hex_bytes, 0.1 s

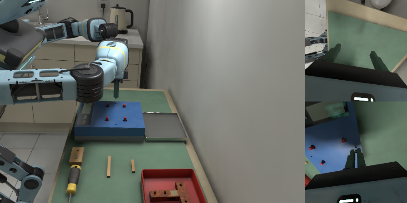R -115 468 1013, -1 100 0, -13 0 99, 8. L -185 452 1231, 1 100 0, 99 -1 13, 90. Base. Camera 1393, 4 43 90, 100 -9 0

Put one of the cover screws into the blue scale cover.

800800800800800800FFF8008008008008008002E6800800800
